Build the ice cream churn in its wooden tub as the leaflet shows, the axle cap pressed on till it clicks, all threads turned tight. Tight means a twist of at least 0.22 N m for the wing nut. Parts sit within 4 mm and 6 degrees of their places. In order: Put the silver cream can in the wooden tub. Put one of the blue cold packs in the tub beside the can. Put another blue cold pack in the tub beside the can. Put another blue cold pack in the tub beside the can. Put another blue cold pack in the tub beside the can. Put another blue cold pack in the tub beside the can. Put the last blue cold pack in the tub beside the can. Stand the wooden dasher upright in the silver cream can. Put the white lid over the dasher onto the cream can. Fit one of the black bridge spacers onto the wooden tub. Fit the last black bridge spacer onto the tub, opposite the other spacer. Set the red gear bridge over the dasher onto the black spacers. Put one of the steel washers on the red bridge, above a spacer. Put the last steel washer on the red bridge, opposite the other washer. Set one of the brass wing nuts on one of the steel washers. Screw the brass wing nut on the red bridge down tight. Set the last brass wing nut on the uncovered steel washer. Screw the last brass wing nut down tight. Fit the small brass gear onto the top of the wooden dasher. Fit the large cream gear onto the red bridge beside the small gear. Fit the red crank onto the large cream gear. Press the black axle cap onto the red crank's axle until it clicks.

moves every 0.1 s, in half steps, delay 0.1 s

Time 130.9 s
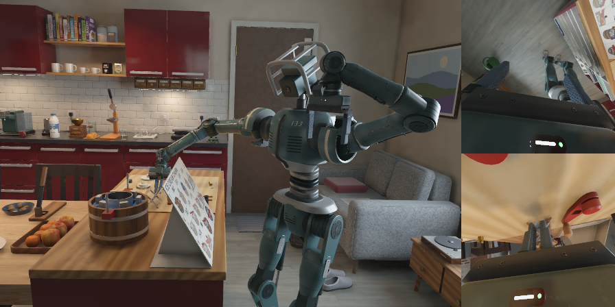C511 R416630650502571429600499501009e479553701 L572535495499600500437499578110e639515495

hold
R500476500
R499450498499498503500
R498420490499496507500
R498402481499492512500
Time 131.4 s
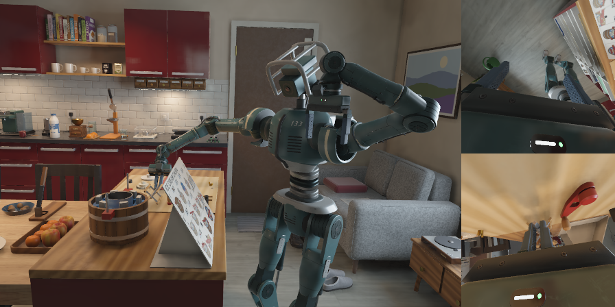C511 R416623649501571430600500502009e480551703 L572535495499600500437499578110e639515495

R495396469500488518500
R491400458500482524500
R490406445502476532500
R490414436503472539500
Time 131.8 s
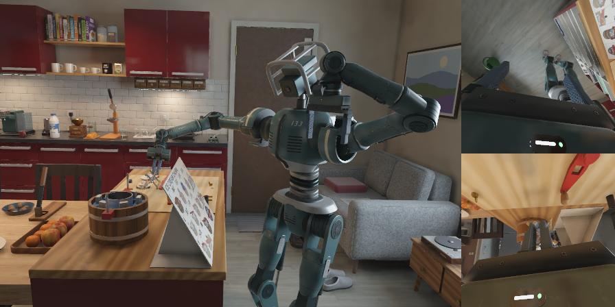C511 R415601642498573431598516514009e484545707 L572535495499600500437499578110e639515495

R489424430502470541500
R488432428504470542500
R488440428506470541500
R489446430506468541500
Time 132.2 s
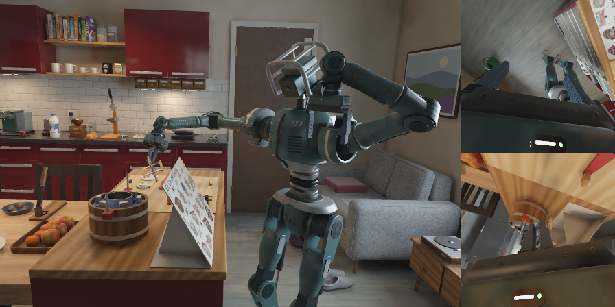C511 R412584625489574434580546539009e480546703 L572535495499600500437499578110e639515495

R489452430506468541500e471504472
R489458430509468542500e469502466
R488460428511468541500e469500462
R488464428512470541500
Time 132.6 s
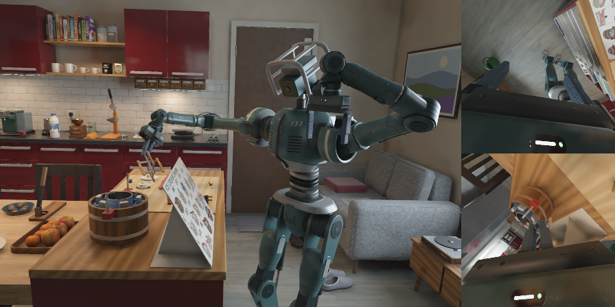C511 R410576612482575436554562558009e475547698 L572535495499600500437499578110e639515495

R489466430512468541500
R491468429512468539500
R489468430512468539500
R489470430514468540500
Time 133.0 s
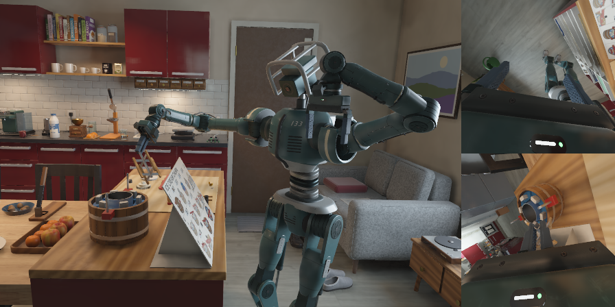C511 R407569597475575439518566573009e468547687 L572535495499600500437499578110e639515495

R491470429516468539500
R491472429518470538500
R489472430518470538500
R489472430518468538500
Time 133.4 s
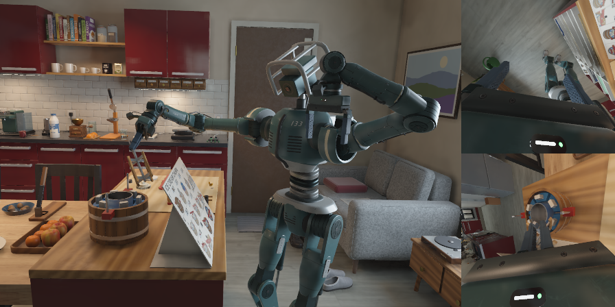C511 R404562579466574443476552582009e461545671 L572535495499600500437499578110e639515495

R491472429520468537500
R491474429520468539500
R489476430522468538500
R490482432523470535500e497474437
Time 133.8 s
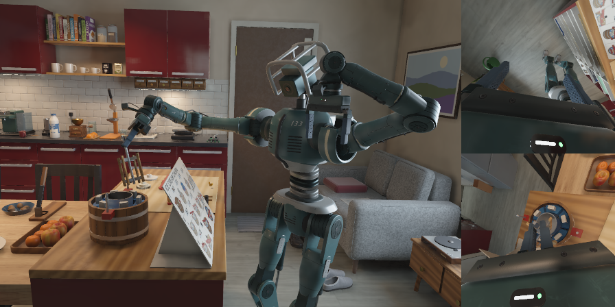C511 R402557566459573445447530579009e459542660 L572535495499600500437499578110e639515495

R491494434521472535500
R492506440520474533500
R496516462514484520500
R499518483506492508500
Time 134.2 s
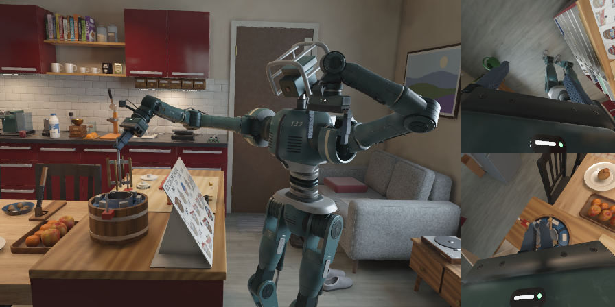C511 R400557552453571448428503569009e458539646 L572535495499600500437499578110e639515495

R499514498
hold
hold
hold
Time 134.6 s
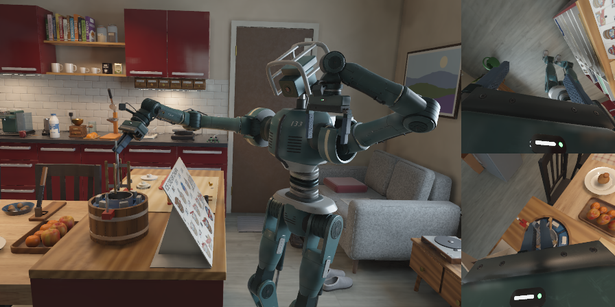C511 R400559551452571448426500568009e458540644 L572535495499600500437499578110e639515495

hold
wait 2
R502516499500502500500
R503532501500504500500
R501532502
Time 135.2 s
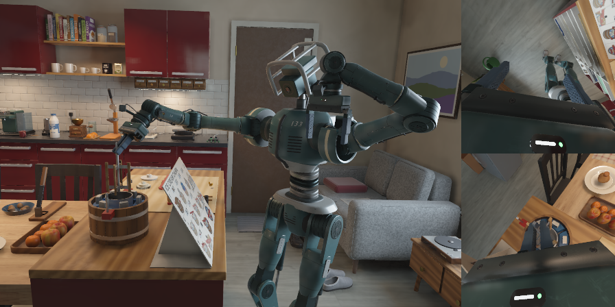C511 R400562551452571449427500569009e458540644 L572535495499600500437499578110e639515495

R500520500
R500516500
R502518499
R501530502
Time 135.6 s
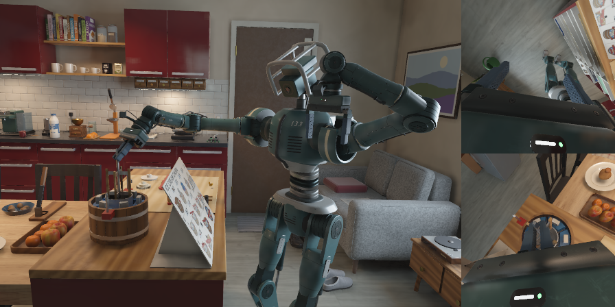C511 R400568551451571449428500569009e458543645 L572535495499600500437499578110e639515495

R501544502
R500552500
R502552499
R502554499
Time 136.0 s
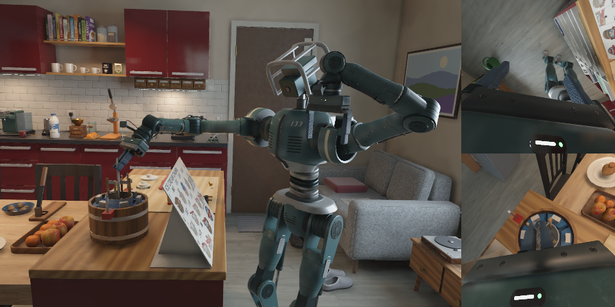C511 R400578551451571449428501569009e458548647 L572535495499600500437499578110e639515495

R502554499
R500554500
R502552499
R503548501
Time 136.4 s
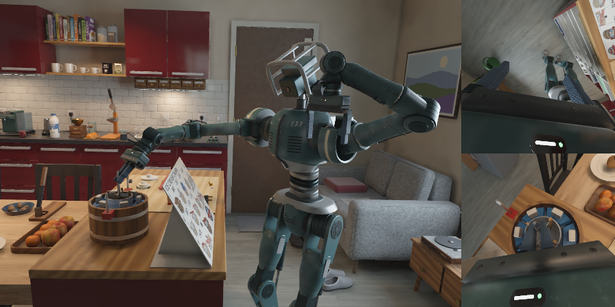C511 R400589551451571449428500569009e458552647 L572535495499600500437499578110e639515495

R501540502
R500528500
R500514500
hold
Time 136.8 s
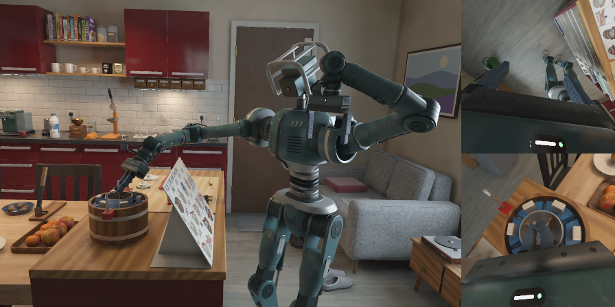C511 R400597551451571449428500569009e459556647 L572535495499600500437499578110e639515495

hold
R500502500
hold
R500504500500500500510
R500504500500500500509
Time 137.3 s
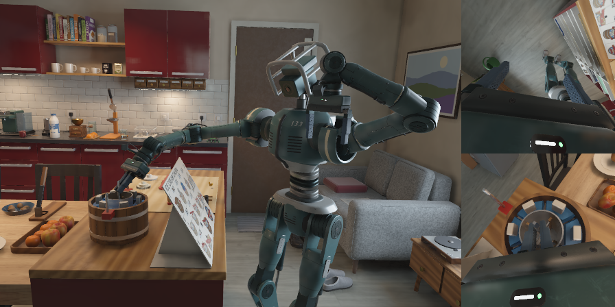C511 R400597551451571449428500569010e459556647 L572535495499600500437499578110e639515495

hold
R500498500
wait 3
R500474500
R500448504
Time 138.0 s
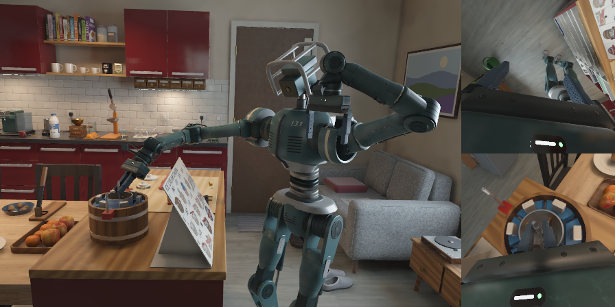C511 R400597551451571449428500569018e459556647 L572535495499600500437499578110e639515495

R497430526501504497500
R493428552501510493500
R492448581501516488500
R490476602502520486528e504476571
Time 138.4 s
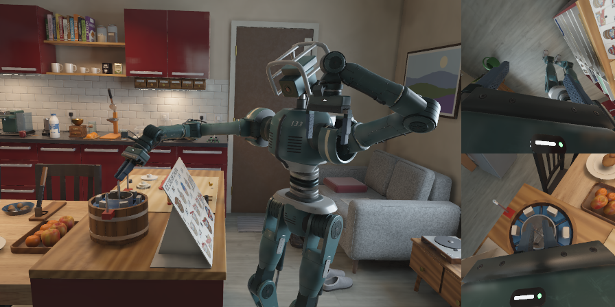C511 R399583557451572451430502572018e458550651 L572535495499600500437499578110e639515495

R488496612504522485500
R489506613505524487500
R489514613503524488500
R489518613503524488500
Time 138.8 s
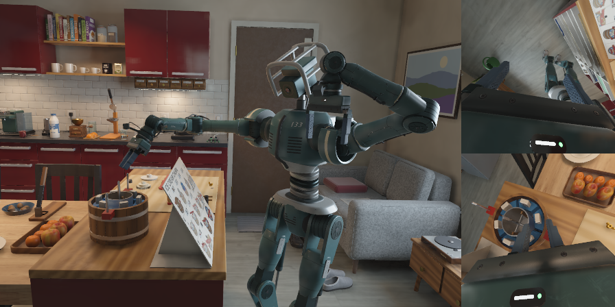C511 R397581580451578461443506582037e460547667 L572535495499600500437499578110e639515495

R489522613504524489500
R489522613504524489500
R489524613504524489500
R490522611503524492500
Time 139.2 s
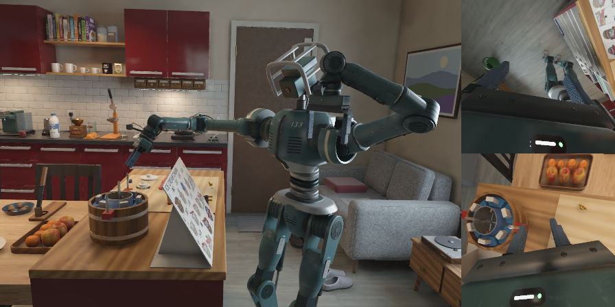C511 R395585605452583471460508591046e465548681 L572535495499600500437499578110e639515495

R489522613503526492500
R489522613503526492500
R489522613504526494500
R489520613505526496500
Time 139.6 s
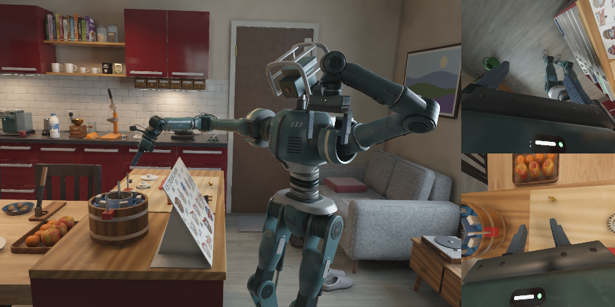C511 R393591633452586483481508598046e473548695 L572535495499600500437499578110e639515495

R489522613505526496500
R491522613503524496500
R491520613503526496500
R489520613503526496500
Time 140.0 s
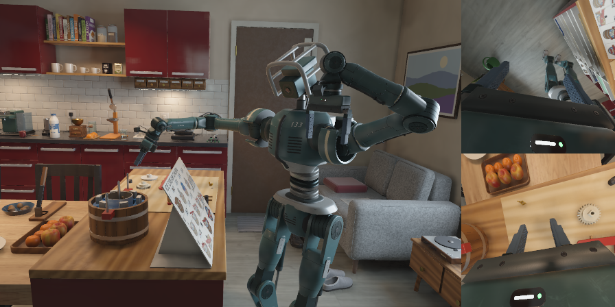C511 R391595654453588493498507600046e478547701 L572535495499600500437499578110e639515495

R488520612504526498500
R491520613506526499500
R491520613504526500500
R489522613504526500500
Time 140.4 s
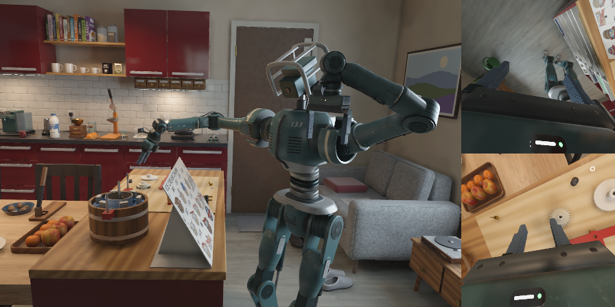C511 R389599679454589505518504598046e483546706 L572535495499600500437499578110e639515495

R491524613505526502500
R491524613504526503500
R490528611504526503500
R491532608504524505500
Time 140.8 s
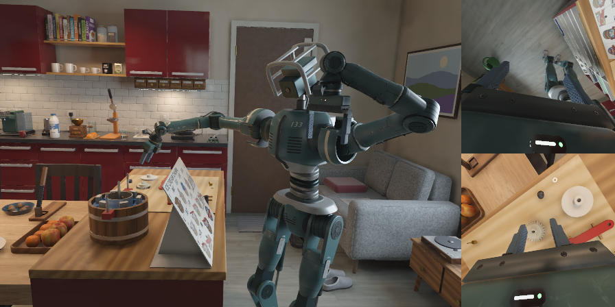C511 R387605707456588517539502592046e484546707 L572535495499600500437499578110e639515495

R491542604504524505500
R490550597504522505500
R493558579504518505500e469518471
R495558555504512503500
